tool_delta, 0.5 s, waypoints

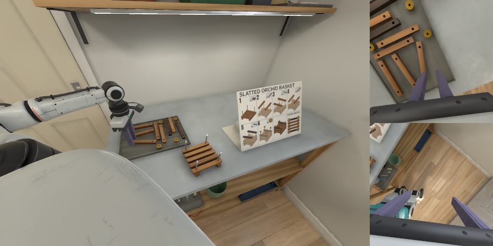R 459 110 -108, 0 100 0, 73 0 -68, 128. L -259 457 411, 0 100 -1, 3 -1 -100, 29. Base. Head 43 40. Camera 521, 0 64 77, 100 0 0

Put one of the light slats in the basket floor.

R500500500 L498488517500500506500 B500500500
